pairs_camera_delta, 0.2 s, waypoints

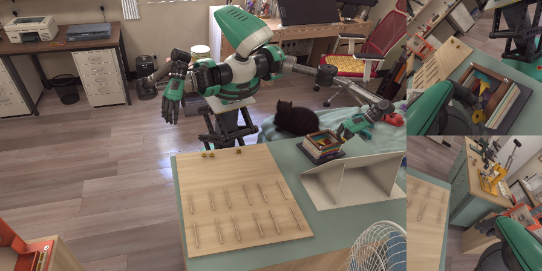R -100 -93 1039, 0 75 66, -27 64 -72, 96, tips 15 -12 123, 21 106 124, 4 106 125, -13 107 122, -28 104 102. L 684 13 1229, 0 76 65, 100 1 -1, 17, tips 16 -30 124, 24 -62 125, 6 -61 125, -10 -43 56, -22 -42 51. Base. Camera 925, 0 -75 -66

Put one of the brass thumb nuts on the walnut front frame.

R: position x=+0 y=+0 z=+0 rotation rx=+0.0 ry=-0.4 rz=-0.2 thumb thumb_x=+0 thumb_y=+0 thumb_z=+0 middle middle_x=+0 middle_y=+0 middle_z=+0 | L: position x=+0 y=-1 z=+2 rotation rx=+0.5 ry=-3.8 rz=-3.4 grip=-14 thumb thumb_x=+0 thumb_y=-1 thumb_z=+0 index index_x=+0 index_y=+0 index_z=+0 ring ring_x=+0 ring_y=+0 ring_z=+0 little little_x=+1 little_y=+1 little_z=+1 | base forward=+0 left=+0 turn_left=+0.0
